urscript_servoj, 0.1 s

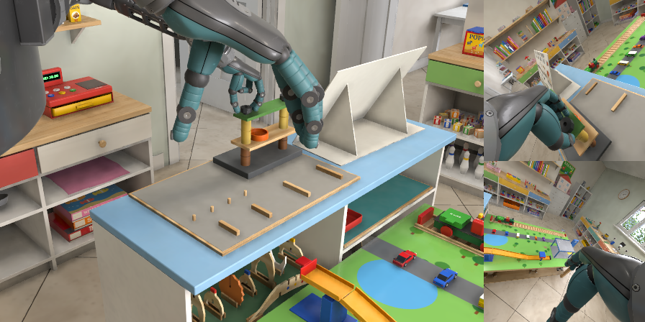R joints 36 124 -13 133 108 -58 34, 388 -361 485, 0 0 -100, 100 0 0, 96, tips 15 -12 123, 21 106 124, 4 106 125, -13 107 122. L joints 89 93 -107 120 45 -56 68, 460 469 194, -1 0 -100, -91 -41 1, 34, tips 15 -22 124, 24 -71 125, 6 -71 125, -10 -40 66. Torso joints 488. Base. Camera 351 -829 682, 7 89 -44, 100 -7 1
servoj([0.6230, 2.1600, -0.2250, 2.3183, 1.8915, -1.0123, 0.5922]) # right
rq_move(0) # right
set_thumb([0.015, -0.012, 0.123]) # right
set_index([0.021, 0.106, 0.124]) # right
set_middle([0.004, 0.106, 0.125]) # right
set_ring([-0.013, 0.107, 0.122]) # right
servoj([1.5499, 1.6266, -1.8752, 2.1030, 0.7894, -0.9725, 1.1951]) # left
rq_move(165) # left
set_thumb([0.015, -0.022, 0.124]) # left
set_index([0.024, -0.071, 0.125]) # left
set_middle([0.006, -0.071, 0.125]) # left
set_ring([-0.010, -0.040, 0.066]) # left
set_torso([0.488])
set_base([0.000, 0.000, 0.0000])

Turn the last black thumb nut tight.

servoj([1.5258, 1.4970, -1.8515, 2.0986, 0.7276, -1.3139, 1.6882]) # left
set_thumb([0.016, -0.022, 0.124]) # left
